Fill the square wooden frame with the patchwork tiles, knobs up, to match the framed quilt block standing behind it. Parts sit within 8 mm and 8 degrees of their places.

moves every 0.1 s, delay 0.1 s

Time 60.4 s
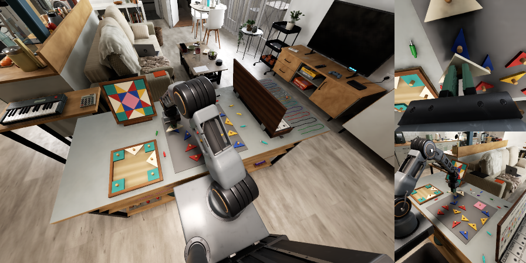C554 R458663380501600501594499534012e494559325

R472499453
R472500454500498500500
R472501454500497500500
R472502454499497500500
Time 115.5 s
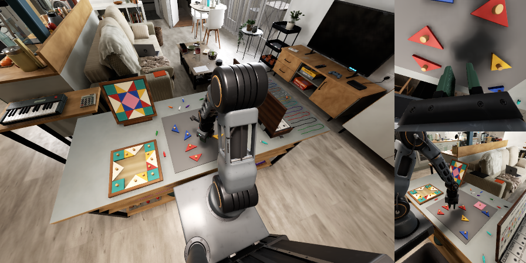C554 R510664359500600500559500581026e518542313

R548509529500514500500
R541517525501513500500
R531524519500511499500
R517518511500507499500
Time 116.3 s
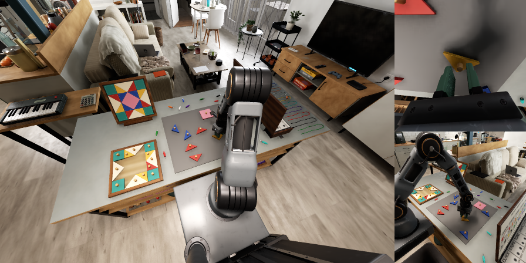C554 R532672372500600500577500564026e529551327

R499519499
R499514500
hold
hold
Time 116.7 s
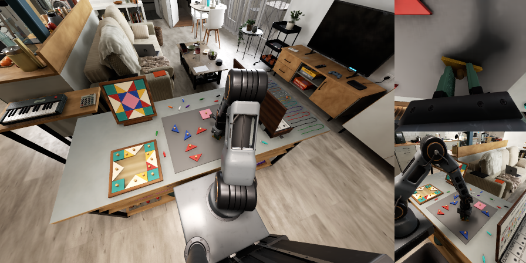C554 R532678372500600500577500564026e529554330

R500500499500500500474
hold
hold
hold
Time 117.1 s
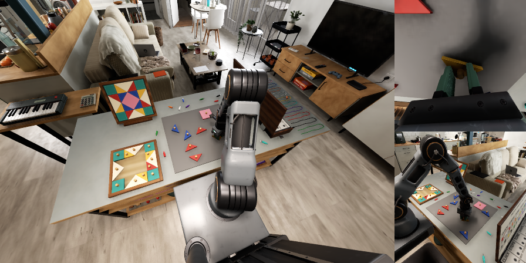C554 R531678372500600500577500564023e529554330

hold
hold
hold
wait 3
R500488500
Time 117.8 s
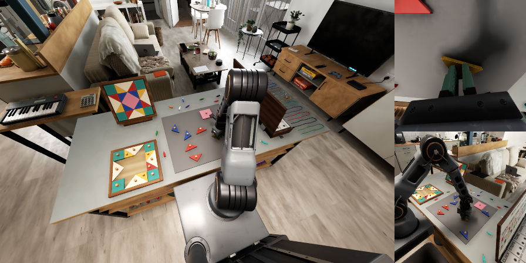C554 R531678372500600500577500564012e529554330

R498476500
R488473495500497500500
R476477489500494500500
R464485483500492500500
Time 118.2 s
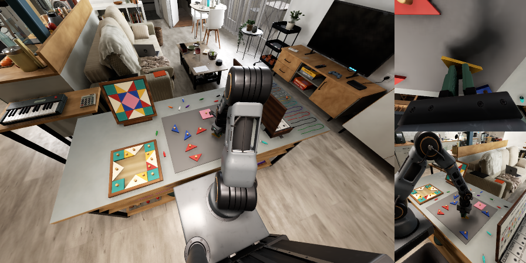C554 R529670371500600500576500565012e528549324

R456491480500491500500
R453495479500491500500
R452496478500492501500
R452496478499491501500
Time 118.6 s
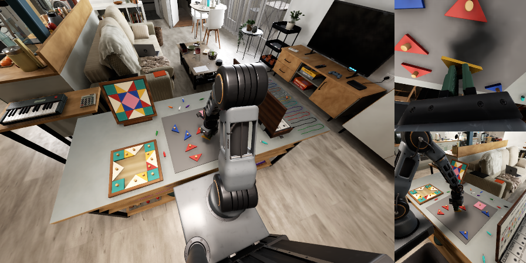C554 R509665361501600501565499576012e517543315

R453496479499491500500
R452497478500491500500
R453497478500492501500
R453498478499492501500
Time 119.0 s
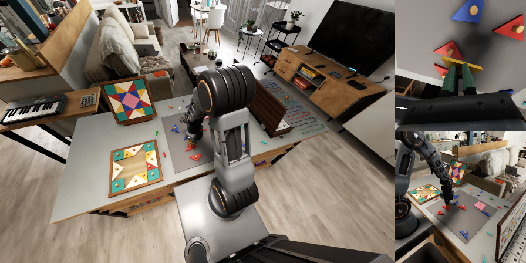C554 R488663352501600501555499584012e508542309

R452498479499491501500
R452499479500491501500
R452499478500491501500
R452500478499491500500
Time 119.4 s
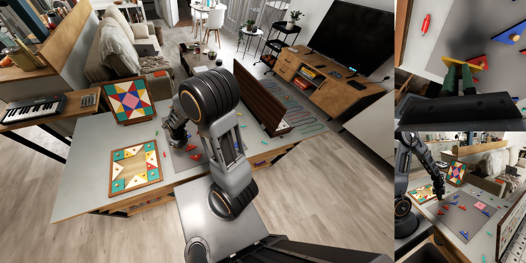C554 R470662344500600500545499589012e501543306

R452501479500491500500
R453502479500491501500
R452502478500491501500
R452503478499492501500
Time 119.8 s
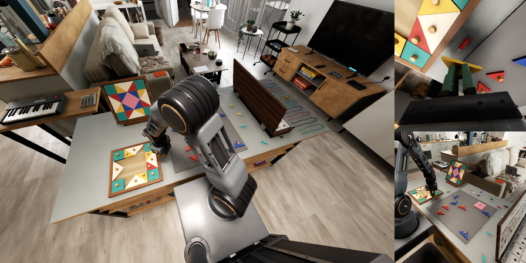C554 R450662334500600501532499595012e491546302

R452503478499492501500
R452504479500491500500
R453504479500491500500
R453505478500491501500
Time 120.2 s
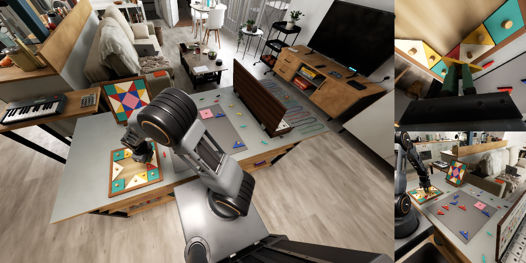C554 R429664325501600500519499598012e480551299

R453505479500491501500
R453505479499491500500
R455506479499492500500
R462508482500492501500
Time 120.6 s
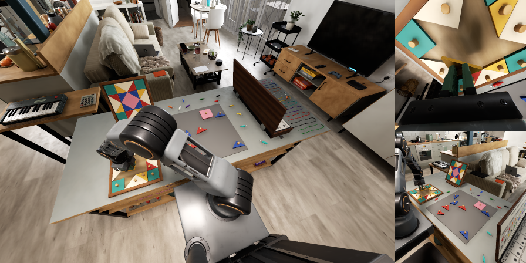C554 R408666315501600500506500600012e469560295

R470512487500493501500
R484516493
R495519498
R500512500
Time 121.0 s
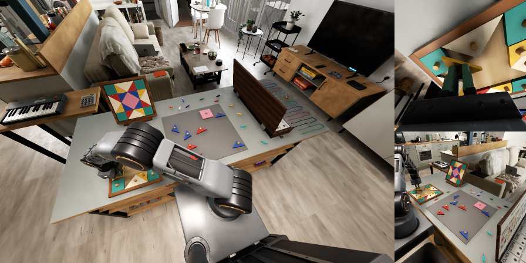C554 R395671309500600500496500600012e461570293

hold
hold
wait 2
R501501502500499500500
R501502503
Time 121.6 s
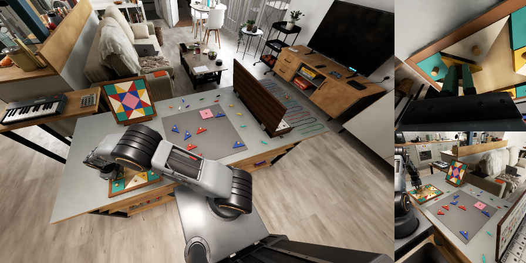C554 R395674309500600500496500600012e460572293

R501505502
R500507500
R499506499
R497504498
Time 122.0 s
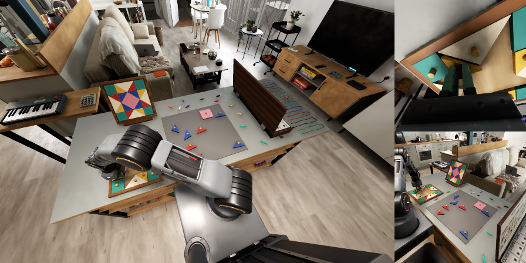C554 R395676310500600500496500600012e459574293

R496503497
R496502497
R497501498
hold
